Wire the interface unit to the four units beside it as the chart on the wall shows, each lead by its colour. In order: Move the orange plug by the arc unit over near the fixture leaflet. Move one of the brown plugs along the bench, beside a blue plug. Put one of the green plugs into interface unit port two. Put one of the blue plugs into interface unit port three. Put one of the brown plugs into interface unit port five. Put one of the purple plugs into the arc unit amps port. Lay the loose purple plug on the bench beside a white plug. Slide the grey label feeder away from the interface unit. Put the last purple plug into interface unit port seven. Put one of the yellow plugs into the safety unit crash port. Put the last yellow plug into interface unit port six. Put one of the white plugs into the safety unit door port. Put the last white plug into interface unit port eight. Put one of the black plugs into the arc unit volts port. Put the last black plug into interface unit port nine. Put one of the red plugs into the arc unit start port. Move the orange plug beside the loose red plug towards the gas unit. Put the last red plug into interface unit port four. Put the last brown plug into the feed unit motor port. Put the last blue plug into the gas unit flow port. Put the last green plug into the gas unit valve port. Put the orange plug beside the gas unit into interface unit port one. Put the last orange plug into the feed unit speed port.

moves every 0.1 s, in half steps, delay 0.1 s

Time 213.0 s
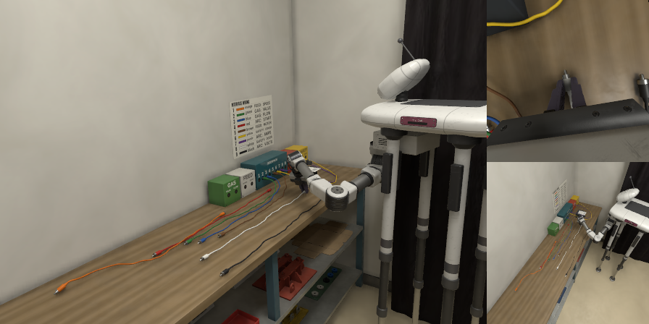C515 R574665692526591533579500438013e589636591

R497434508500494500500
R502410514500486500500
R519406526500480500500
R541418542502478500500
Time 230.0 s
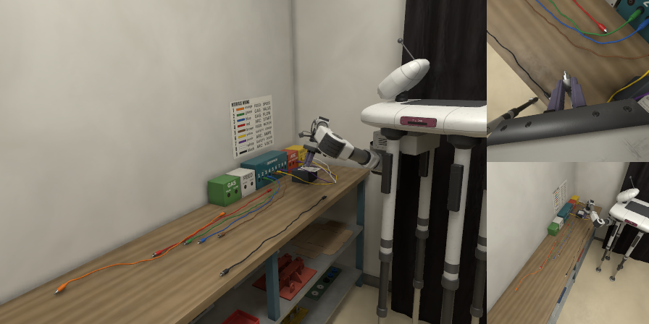C515 R575626688459590486468500595013e587582605

R538464602500538500500
R527474608502538500500e470500590
R515486613502538498500e468514592
R503500614500538498500e474514590
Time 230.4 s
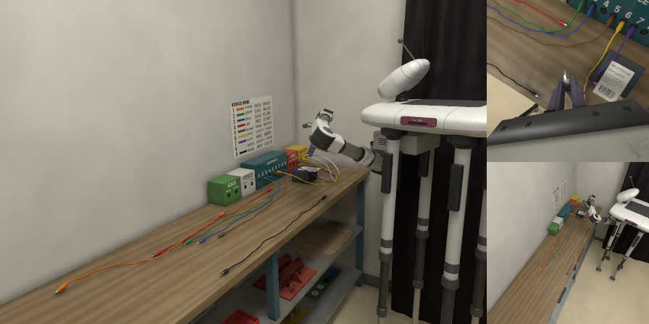C515 R582620711457590498495500600013e582578623

R491510614500538500500e481514583
R481516613502538502500
R474524610502538502500
R464530605502536502500
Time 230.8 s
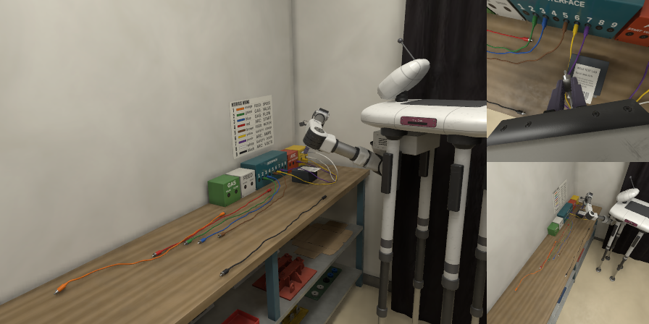C515 R580622735459591509523501597013e577581642

R451536598502534502500
R439544586502534500500
R430554571502532500500
R428566557502530500500
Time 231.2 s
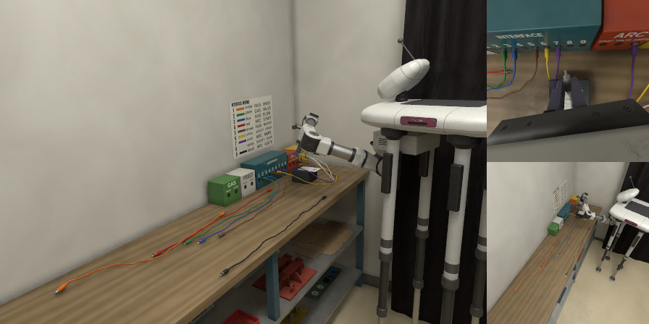C515 R570630755463591519547500588013e575588654

R437580544502528502500
R453584530502520502500
R472578515
R487560506
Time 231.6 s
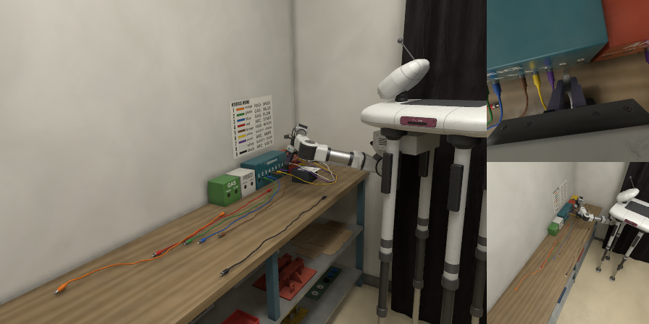C515 R559646764467591526561500579013e572599658

R496538500
R498520498
R498510498
R498506500
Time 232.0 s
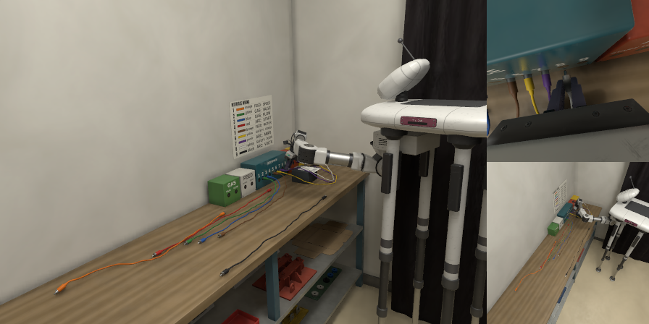C515 R558653764466590526561500579013e571604658

hold
hold
R500500500
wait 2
R496500500
R494498501
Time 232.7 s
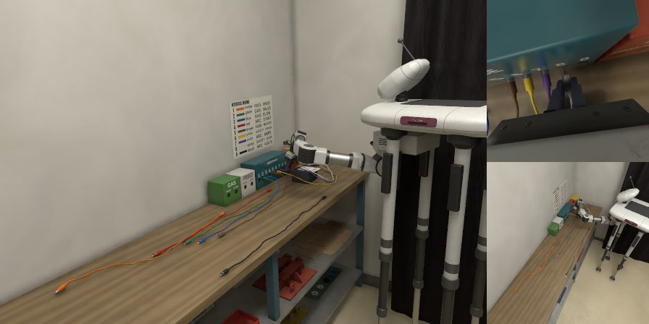C515 R558654764466591526561500579013e571604658

R492498503
R491498507
R491500507
R491502507
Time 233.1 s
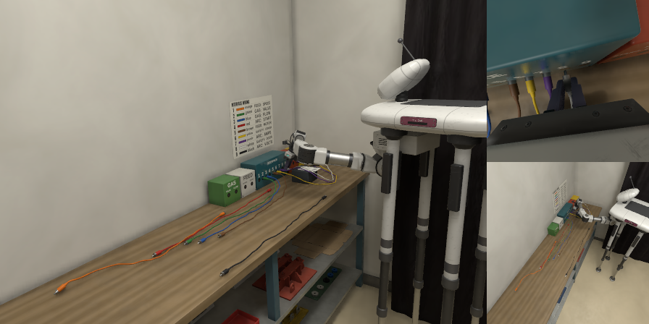C515 R556653765466591526561500579013e571604659

R489500507500502502500
R489500509
R487500512
R485500512
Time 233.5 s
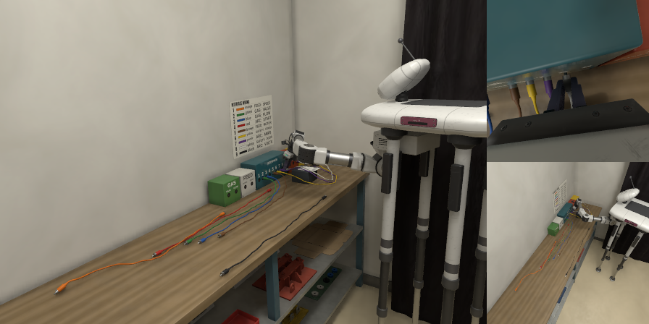C515 R555654766467591525562501578013e571604660

R483500512
R500502500500500500500
R500500500502500502500
hold
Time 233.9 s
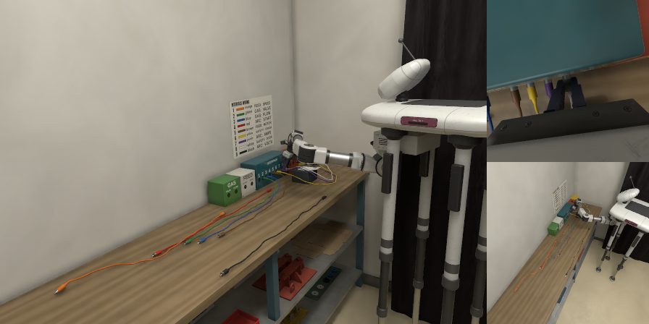C515 R554654766467591525562501579013e571604661

hold
R498500502
hold
hold
R500500500502500502500
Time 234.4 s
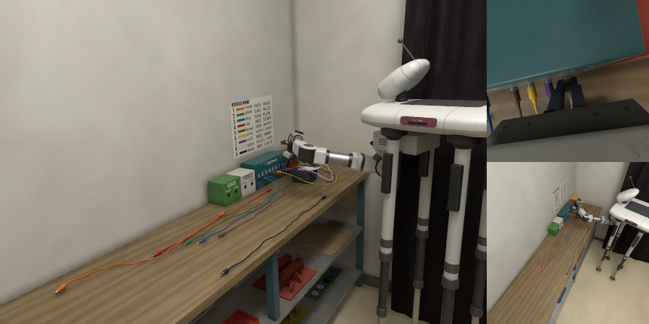C515 R554654766467591526562501579013e571604660

R502500500
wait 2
R502500498500500500515
R502500498500500500512
hold
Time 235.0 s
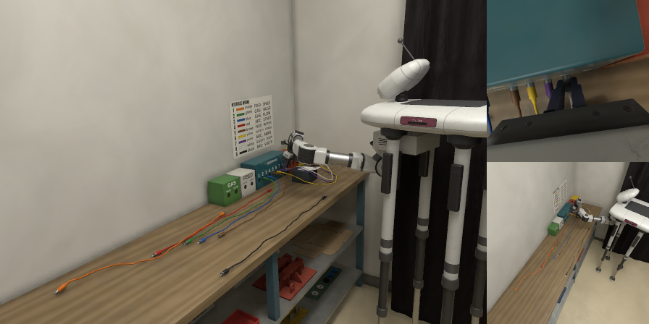C515 R554654766466590526562500579013e571604660

hold
hold
hold
R502492500
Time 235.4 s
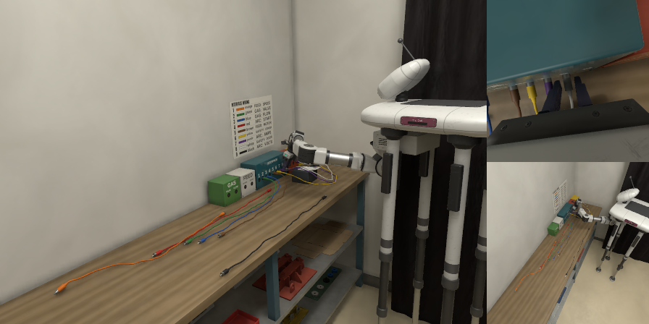C515 R554654766466590526562500578025e571604660

R507472495
R514452482500502500500
R523444457500514500500
R528448432500526500500
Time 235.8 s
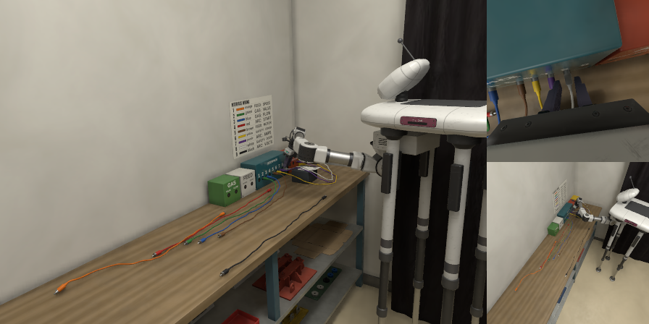C515 R557647763467590527563500577025e572601658

R530466414498532500500
R531484406498536498500
R529496404500538498500
R527500406500538498500
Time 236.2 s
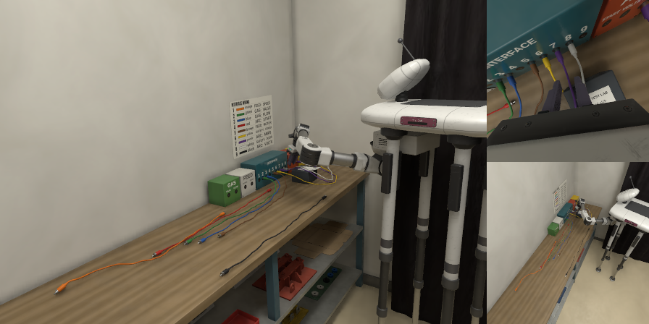C515 R563640745474590534580501560025e571599639

R526500410500538498500
R526500412498538500500
R526502414498538500500
R526502414500538498500
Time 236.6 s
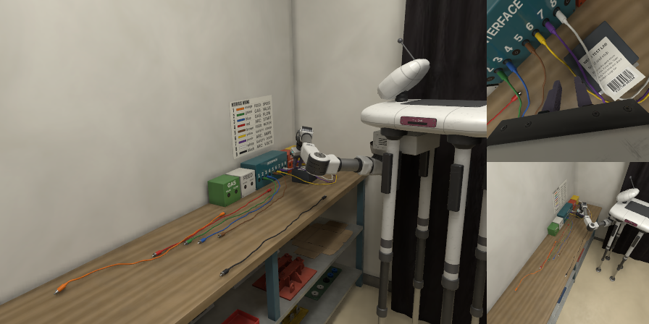C515 R569640726484590539593501536025e575605616

R525502417500540498500
R525500417500540498500
R525500417498538498500
R525502417498538498500
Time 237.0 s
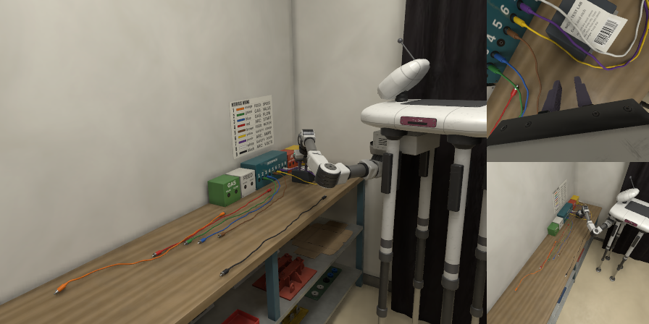C515 R574640708496590542600501509025e581613599

R525502417500538498500
R524502415500538498500
R526500412500540500500
R528500410500540500500
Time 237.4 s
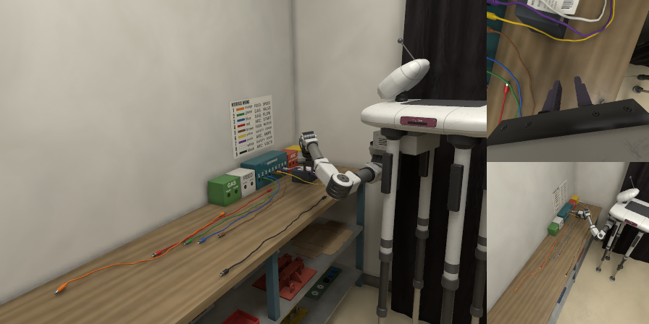C515 R579640691507591542598500482025e591622586

R528500408498538498500
R527504406498538498500e553530456
R529514404500540500500e570504446
R528526408500536500500e576504445
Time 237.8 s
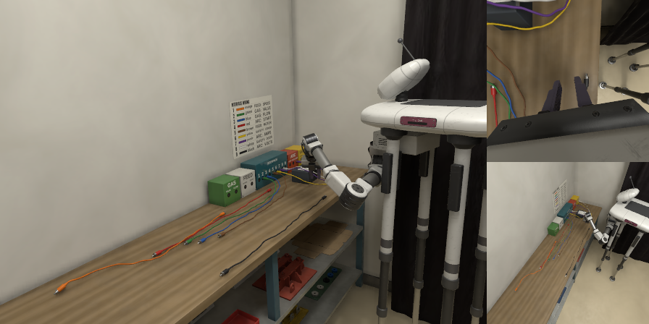C515 R585640671518591538589501455025e602629576

R520538433498528498500e547536472
R510546465498520498500e516568502
R503538488e503556510
R502524496
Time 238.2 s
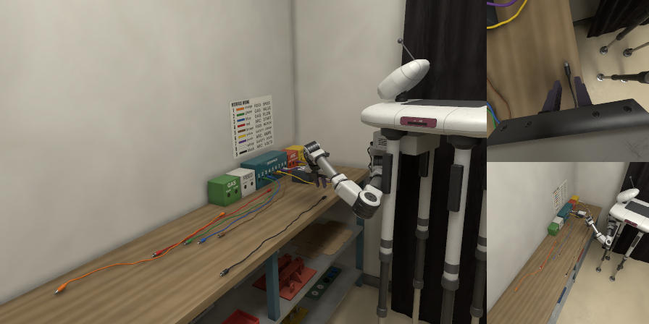C515 R588648659525591534580500440025e612637569

R502512498
hold
R498502500
hold
hold
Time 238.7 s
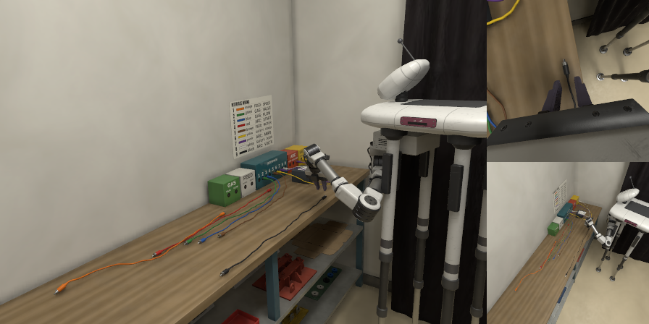C515 R588651659525591533580500439025e613640570

hold
Re497512506
Re492530515
Re487542524
R502502504e488538521
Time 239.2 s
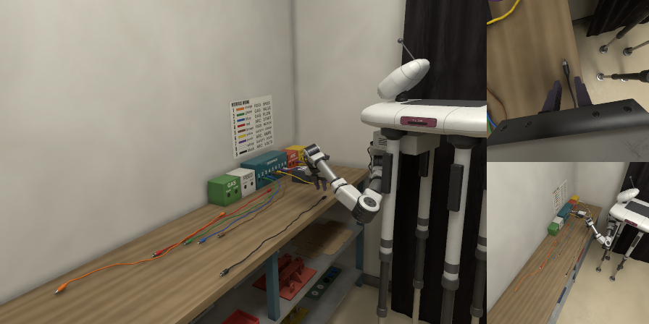C515 R588651659525591533580500440025e612643571

R508512513e497512506
R513524523500500500500e504498496
R518538530502498500500e505520506
R518548530502496500500e508540513
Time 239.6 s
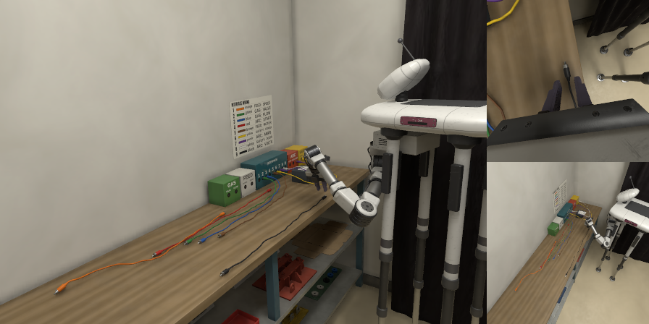C515 R590653662525591533580500440025e611647574

R513548523
R507540509
R502528502
R500518502
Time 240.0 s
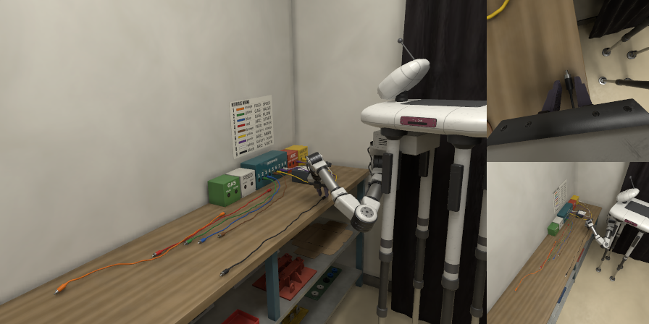C515 R593663666525590535581500441025e613655576

R500510500
hold
R500502500
R500502500
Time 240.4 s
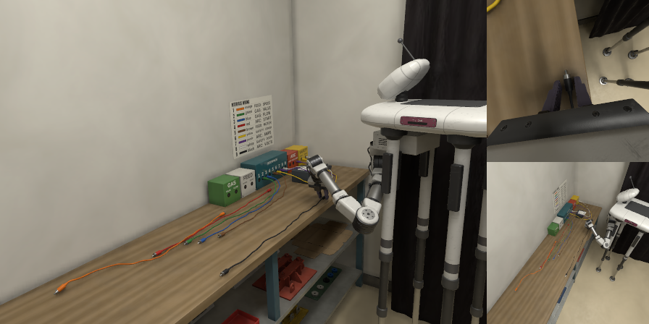C515 R593665666525590535581501441025e615657576

hold
hold
R500502500500500500474
hold
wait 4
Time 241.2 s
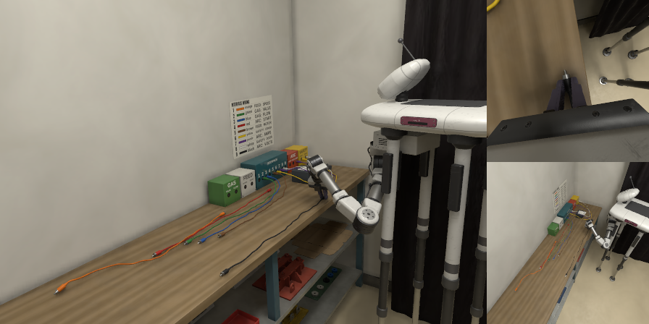C515 R593665666525590535581500441014e615657576

R498496502
R496474502e486452487
R495446507500498500500e478402470
R491418513500490500500e471384477
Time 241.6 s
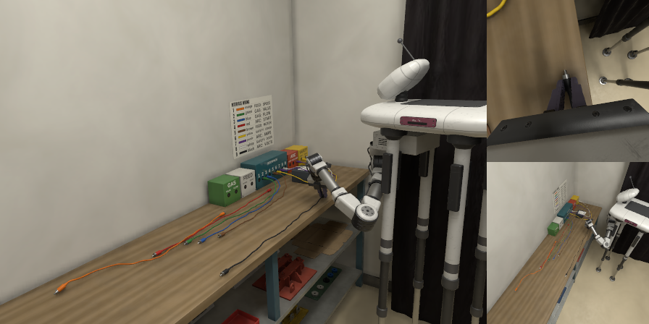C515 R592660667525591534581500441013e612646573

R485404526500480500500e460402501
R477410549500476500500e446420520
R472428574502474500500e434426542
R469454594502472500500
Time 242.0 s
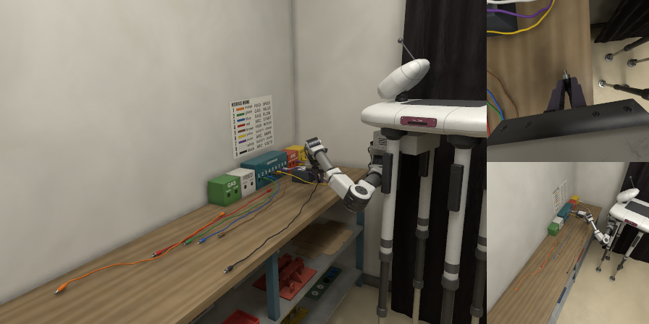C515 R588642676519591537589500455013e601627576

R476476607502470500500
R495490611502468500500
R519494609500468502500
R544494602500468502500
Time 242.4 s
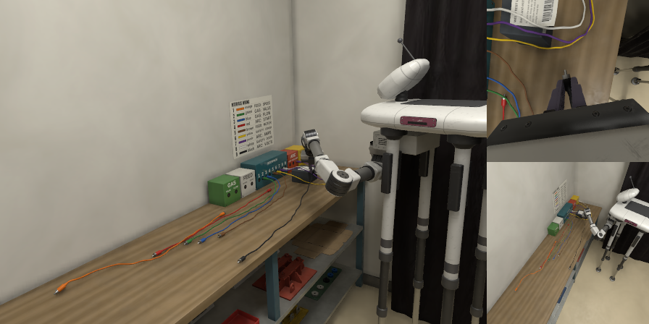C515 R586638696512591541596500473013e590618586

R563496593502468500500
R572498586502468500500
R576496582502466500500
R578496582502466500500e470434604
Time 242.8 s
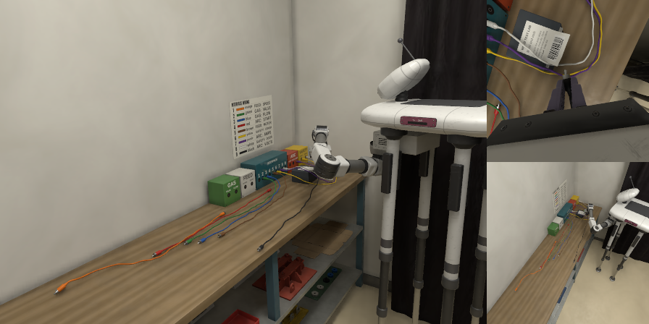C515 R599637716501591542600500496013e581604602

R578498582500468500500e474436620
R576498582500468500500e483436631
R574496582502466502500e486458645
R566496587502466502500e488488656
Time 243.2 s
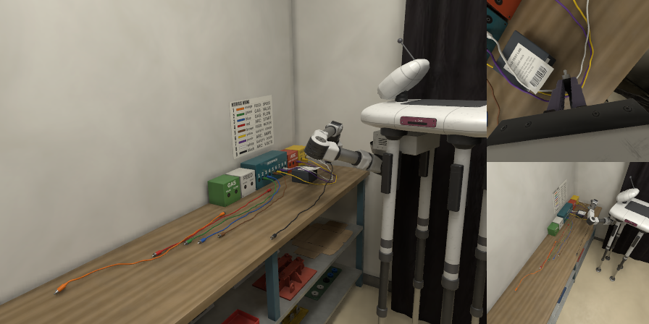C515 R615637733491591541598501521013e576589626

R549500593500468500500e494510658
R511502597500468498500e507508630
R473506598502468500500
R440508587502468500500
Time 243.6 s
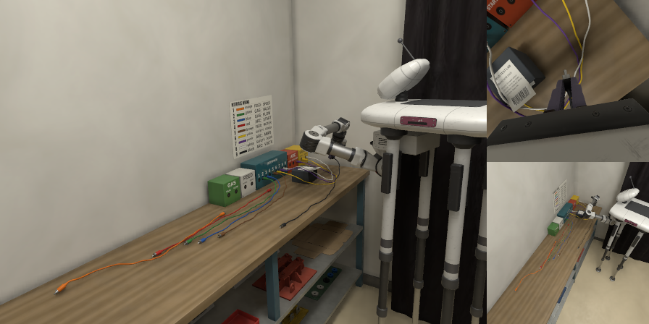C515 R622637753482591537590500543013e575588658

R420508578502468500500
R410510571500470500500
R407510569500470502500
R407514569502472502500
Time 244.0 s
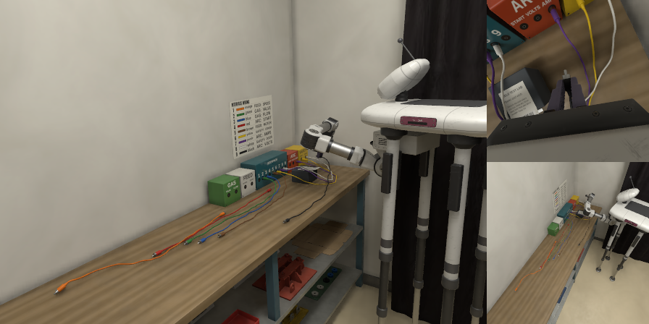C515 R606639770474591532578500563013e578588670

R411520567502474502500
R415536562500474500500
R424550555500478500500
R444560541502488500500
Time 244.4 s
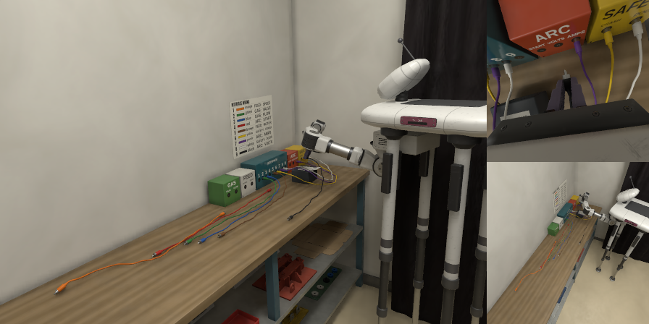C515 R588645784468591526564501577013e581592680

R463556524502496502500
R474536515
R481514510
R491502505
